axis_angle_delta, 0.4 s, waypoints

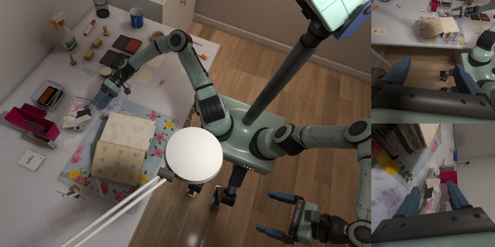R 38 -684 73, 89 -24 -38, 36 -10 93, 60. L 307 83 401, -8 -78 -62, -99 13 -4, 94. Camera 525 -157 1104, -48 -9 -87, -36 93 10

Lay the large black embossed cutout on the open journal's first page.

right position: 4.6 -2.1 -2.2; rotation: 0.18 0.50 -0.85 0.2
